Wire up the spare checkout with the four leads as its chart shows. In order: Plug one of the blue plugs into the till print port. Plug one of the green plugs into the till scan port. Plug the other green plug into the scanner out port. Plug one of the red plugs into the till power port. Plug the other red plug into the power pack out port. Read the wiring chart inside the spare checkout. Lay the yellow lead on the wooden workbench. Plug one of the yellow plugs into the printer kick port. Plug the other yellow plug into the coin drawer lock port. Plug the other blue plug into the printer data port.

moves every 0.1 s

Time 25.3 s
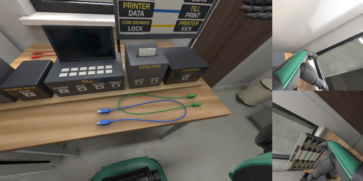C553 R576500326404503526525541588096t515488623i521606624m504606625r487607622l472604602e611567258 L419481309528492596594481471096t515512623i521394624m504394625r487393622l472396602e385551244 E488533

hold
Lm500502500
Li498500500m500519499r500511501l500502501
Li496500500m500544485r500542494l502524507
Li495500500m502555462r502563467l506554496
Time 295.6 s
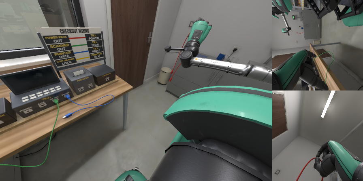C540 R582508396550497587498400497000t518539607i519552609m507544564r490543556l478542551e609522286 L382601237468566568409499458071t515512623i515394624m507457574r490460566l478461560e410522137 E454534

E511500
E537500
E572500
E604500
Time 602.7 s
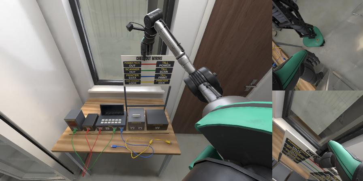C535 R513541400502600503491497600000t516541624i522554625m505553625r488552621l473554608e564546330 L360626256451585520421447531030t515476624i521431625m504430625r488430622l472428609e382554180 E468534

hold
R501500500500501500500
hold
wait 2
R500500500500501499500
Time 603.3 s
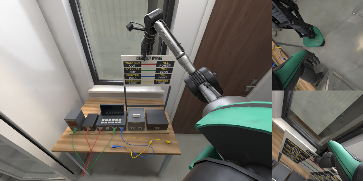C535 R514541400502600503492497600000t516541624i522554625m505553625r488553621l473554608e564546330 L360626256451585520421447531030t515476624i521431625m504430625r488430622l472428609e382554180 E468534

R500500500500502499500
R500500500500502500500
R500501501500502500500
hold
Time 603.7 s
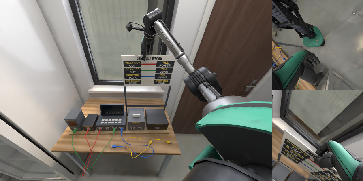C535 R513541400503600503495497600000t516541624i522554625m505553625r488553621l473554608e564546330 L360626256451585520421447531030t515476624i521431625m504430625r488430622l472428609e382554180 E468534

hold
hold
R501500500500501500500
R501500501500502500500
R501500501500503500500
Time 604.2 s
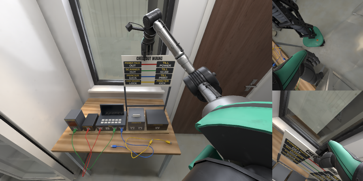C535 R514541400503600503496497600000t516541624i522554625m505553625r488553621l473554608e563545330 L360626256451585520421447531030t515476624i521431625m504430625r488430622l472428609e382554180 E468534

R500500501500503500500
R500499500500503500500
hold
R500499500501501500500
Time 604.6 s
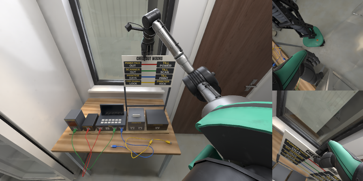C535 R514541400503600502500498600000t516541624i522554625m505553625r488553621l473554608e563545330 L360626256451585520421447531030t515476624i521431625m504430625r488430622l472428609e382554180 E468534

R500499500501501500500
R500499500
Ri497478488r501497499l502499500
hold
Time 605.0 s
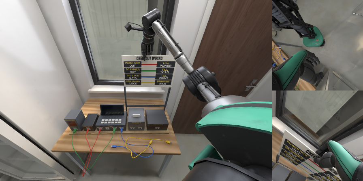C535 R514541400503600503500497600000t516541624i522554625m505553625r488553621l473554609e563545330 L360626256451585520421447531030t515476624i521431625m504430625r488430622l472428609e382554180 E468534

hold
R499500500
R499500500500499499500
R498501499500498499500
R498501499500497499500
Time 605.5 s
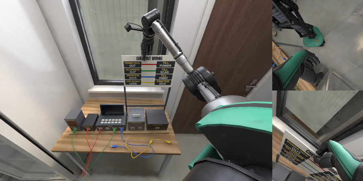C535 R513541400504600503499497600000t515541624i521554625m505553625r488553621l474553609e562545330 L360626256451585520421447531030t515476624i521431625m504430625r488430622l472428609e382554180 E468534

R499501499500497500500
R500500499500497500500t505532483i498478489l499500500
R500499498500497500500
R500499498500497500500
